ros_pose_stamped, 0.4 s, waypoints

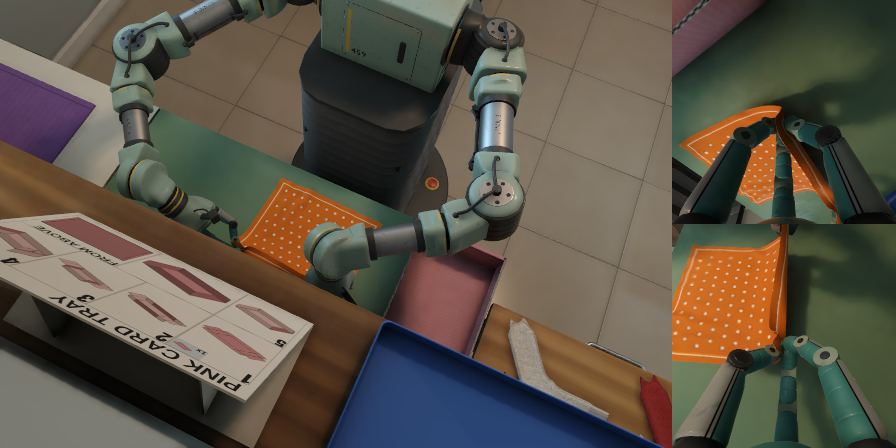R 578 -104 61, -1 71 -71, 87 -33 -35, 0, tips 0 -6 146, 11 0 148, 4 5 143. L 574 121 64, 1 1 -100, 100 2 1, 0, tips 0 9 149, 5 -3 148, -5 -4 149. Base. Camera 876 246 1191, -36 -15 -92, -44 90 3
right_pose: {position: {x: 0.5779, y: -0.1038, z: 0.0611}, orientation: {x: -0.794, y: -0.471, z: -0.189, w: 0.333}}
right_gripper: {position: 0.0000}
right_thumb: {thumb_x: 0.0000, thumb_y: -0.0058, thumb_z: 0.1464}
right_index: {index_x: 0.0109, index_y: 0.0003, index_z: 0.1480}
right_middle: {middle_x: 0.0044, middle_y: 0.0046, middle_z: 0.1426}
left_pose: {position: {x: 0.5742, y: 0.1208, z: 0.0638}, orientation: {x: 0.700, y: 0.714, z: 0.005, w: 0.001}}
left_gripper: {position: 0.0000}
left_thumb: {thumb_x: 0.0000, thumb_y: 0.0090, thumb_z: 0.1485}
left_index: {index_x: 0.0047, index_y: -0.0032, index_z: 0.1476}
left_middle: {middle_x: -0.0054, middle_y: -0.0040, middle_z: 0.1490}
base: {forward: 0.0000, left: 0.0000, turn_left: 0.000}

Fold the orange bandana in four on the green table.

right_pose: {position: {x: 0.5490, y: -0.1039, z: 0.0916}, orientation: {x: -0.791, y: -0.477, z: -0.210, w: 0.322}}
right_gripper: {position: 0.0353}
right_thumb: {thumb_x: 0.0000, thumb_y: 0.0191, thumb_z: 0.1294}
right_index: {index_x: -0.0250, index_y: -0.0146, index_z: 0.1187}
right_middle: {middle_x: 0.0247, middle_y: -0.0141, middle_z: 0.1206}
left_pose: {position: {x: 0.5456, y: 0.1220, z: 0.0944}, orientation: {x: 0.700, y: 0.714, z: 0.021, w: 0.021}}
left_gripper: {position: 0.0424}
left_thumb: {thumb_x: 0.0000, thumb_y: -0.0206, thumb_z: 0.1286}
left_index: {index_x: -0.0275, index_y: 0.0160, index_z: 0.1174}
left_middle: {middle_x: 0.0303, middle_y: 0.0176, middle_z: 0.1161}
